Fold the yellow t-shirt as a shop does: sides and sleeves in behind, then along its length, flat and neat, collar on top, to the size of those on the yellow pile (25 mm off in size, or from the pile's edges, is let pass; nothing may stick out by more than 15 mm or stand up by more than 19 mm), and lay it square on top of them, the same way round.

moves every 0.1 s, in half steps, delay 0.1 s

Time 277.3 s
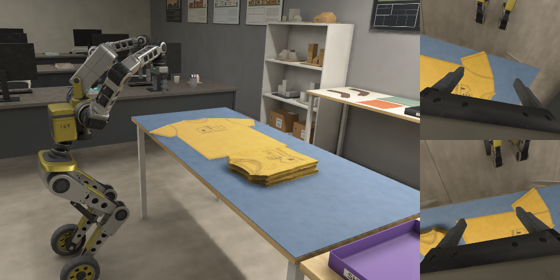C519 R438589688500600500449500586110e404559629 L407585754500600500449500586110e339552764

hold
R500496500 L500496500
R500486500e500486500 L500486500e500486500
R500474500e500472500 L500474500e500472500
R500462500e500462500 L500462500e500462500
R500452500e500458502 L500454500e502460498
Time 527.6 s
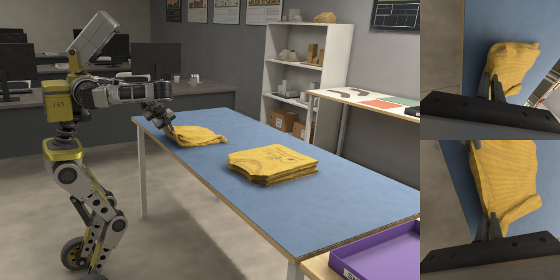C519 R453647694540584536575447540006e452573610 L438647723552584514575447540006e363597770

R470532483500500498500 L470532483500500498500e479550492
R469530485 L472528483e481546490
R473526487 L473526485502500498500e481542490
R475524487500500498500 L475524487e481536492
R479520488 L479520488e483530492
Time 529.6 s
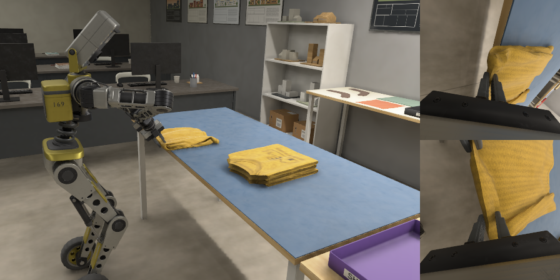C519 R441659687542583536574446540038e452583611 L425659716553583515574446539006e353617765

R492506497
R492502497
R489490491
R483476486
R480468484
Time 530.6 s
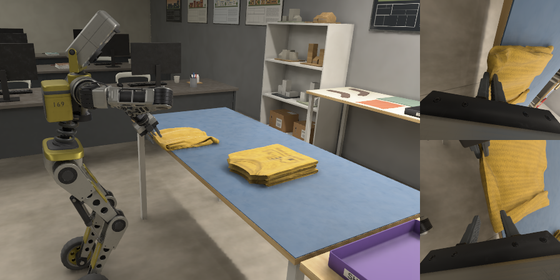C519 R434650681542583536575446539044e452579608 L425659716553583515574446539006e353617765

R522464504507520507500e499474488
R529464509507520507500
R533468510507522507500
R535472512509524509503
R539478514509524509500
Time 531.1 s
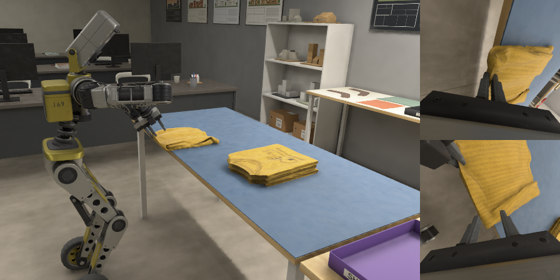C519 R440640683543584534583448521044e452574605 L426659716553583515574446539006e353617765

R539484514509524509500
R537486514511526509500
R539488514511528509500
R541490514511530509500
R542490517511530509500
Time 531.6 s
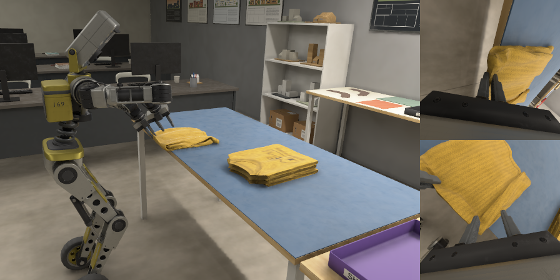C519 R450636686544584531590456495047e452574603 L425659716553583515574446539006e353617765

R542490519511528509500
R544492521511528509503
R546494519511530509500e500498516
R548496519511530509500
R548496521511530509500
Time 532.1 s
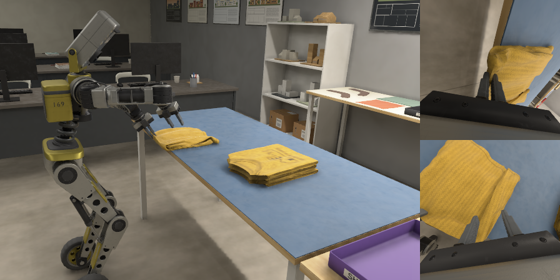C519 R462633691544585528588466465050e452575606 L425659716553583515574446539006e353618765

R548498523511528509500
R548500523511526509500
R548502523511524509500
R548504523509522507500
R550506523508522505503
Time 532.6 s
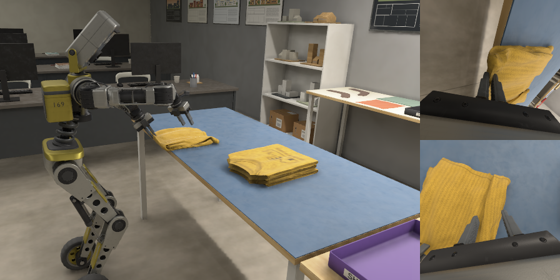C519 R476633698543587525578479441050e452577612 L425659716553583515574446539006e353618765

R548508523507520507500
R546510523507518507500
R546510523508518505500
R544512523508518505500
R542512521508518505500
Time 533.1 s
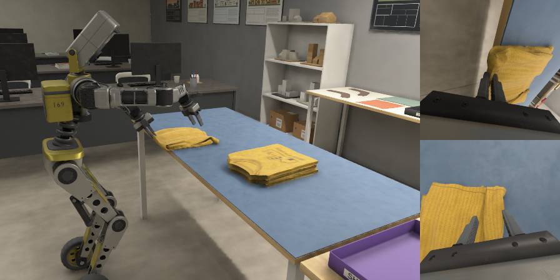C519 R489636704542588523566488426053e451581621 L425659716553583515574446539006e353618765

R540512520508516505500
R536512520506514505500
R534512518506514505500
R532510518506512503500
R529510515504512502500
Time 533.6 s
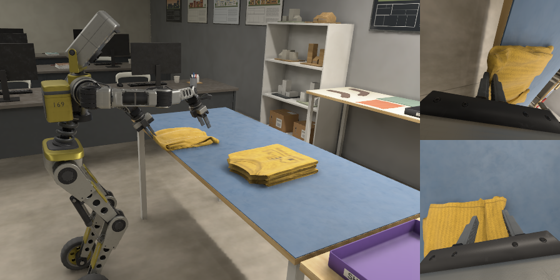C519 R499639709540589522554496416053e449584631 L425659716553583515574446539006e353618765

R527510515504510502500
R523508512504508502500
R513504505
hold
hold
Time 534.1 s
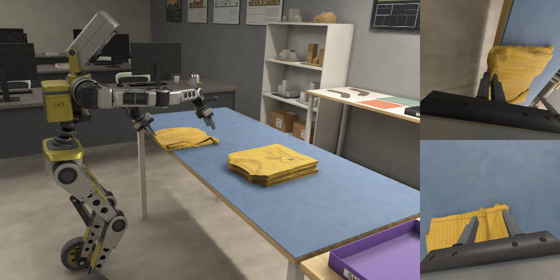C519 R506641713540589522548500412053e445586640 L426659716553583515574446539006e353618765

L498502500500500500512
L496504500500500500534
L492506495
L490508495500500500504e488514495
L490506495
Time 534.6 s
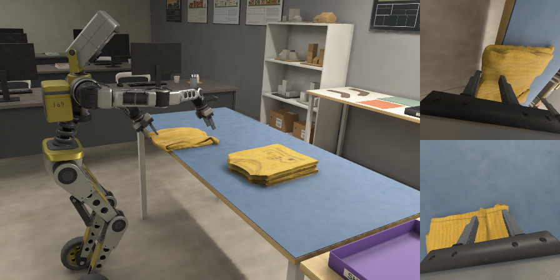C519 R506641713540589522548500412053e445586640 L425659716553583515574446539040e353618765

L492502495
L488490495
L481478494
L476470495e492504501
L477468493e494506499
